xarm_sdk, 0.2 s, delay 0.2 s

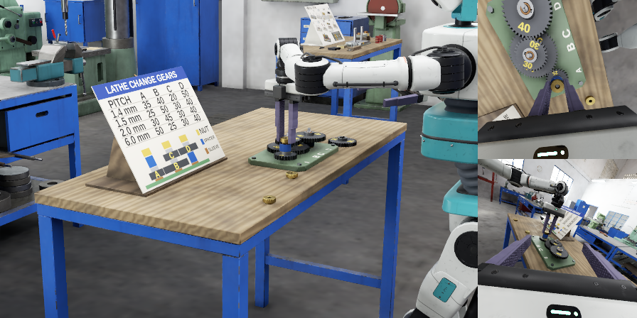R 366 -179 1036, 56 82 -7, 81 -54 22, 128. L 519 124 939, 0 0 -100, -98 21 0, 31. Base. Camera -395 2007 1441, 48 -84 -26, -87 -50 0
right.set_servo_cartesian([366.1, -179.1, 1035.5, 107.5, -76.7, 128.5])
right.set_gripper_position(850)
left.set_servo_cartesian([518.8, 124.2, 939.2, 179.8, -0.3, -102.1])
left.set_gripper_position(206)
base.move(0.0, 0.0, 0.0)

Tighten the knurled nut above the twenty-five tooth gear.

right.set_servo_cartesian([366.1, -178.8, 1035.6, 107.6, -76.7, 128.4])
left.set_servo_cartesian([519.6, 126.2, 939.1, 179.9, -0.2, -150.8])
left.set_gripper_position(133)
